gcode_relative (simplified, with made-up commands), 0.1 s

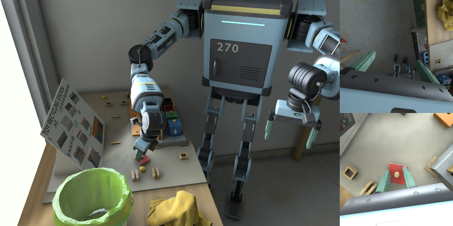R 533 -290 38, -4 -34 -94, -99 11 1, 34. L 535 227 268, 0 0 -100, 0 -100 0, 110. Base. Camera 1264 110 771, -79 -30 -54, -35 94 1

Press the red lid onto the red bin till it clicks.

T1 G91 G1 X0.0 Y0.3 Z-0.9
